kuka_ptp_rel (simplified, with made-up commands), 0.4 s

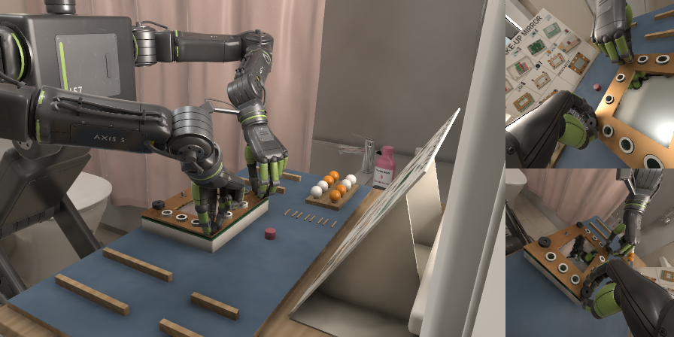R joints 86 35 -98 80 123 -62 -67, 495 -97 64, -1 -1 -100, -17 98 -1, 16, tips 14 31 124, 24 63 125, 6 60 125, -10 40 64, -21 40 58. L joints 91 42 -105 111 55 -50 53, 491 94 64, 0 0 -100, -86 51 0, 15, tips 17 -33 124, 23 -63 125, 5 -63 125, -10 -40 62, -21 -40 56. Torso joints 356. Base. Camera 894 -661 423, -46 82 -34, 87 50 3

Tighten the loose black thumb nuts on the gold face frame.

R: PTP_REL {A1 4.01, A2 5.86, A3 -7.36, A4 13.47, A5 -15.18, A6 19.06, A7 35.36}
R: GRIP(0.6)
R: SET_thumb({thumb_x 2.4, thumb_y 5.5, thumb_z -3.0})
R: SET_index({index_x -0.5, index_y -2.3, index_z -1.1})
R: SET_middle({middle_x -0.5, middle_y -4.0, middle_z -1.3})
R: SET_ring({ring_x 0.1, ring_y -0.1, ring_z -3.3})
R: SET_little({little_x 0.7, little_y 1.1, little_z -1.6})
L: PTP_REL {A1 0.39, A2 0.73, A3 -1.26, A4 -8.09, A5 27.81, A6 10.79, A7 -45.68}
L: GRIP(0.3)
L: SET_thumb({thumb_x -2.4, thumb_y 1.0, thumb_z 0.7})
L: SET_middle({middle_x -0.1, middle_y -1.3, middle_z 0.7})
L: SET_ring({ring_x 0.1, ring_y -0.4, ring_z -3.0})
L: SET_little({little_x -0.6, little_y -0.2, little_z -2.5})
SET_torso({t1 5.9})
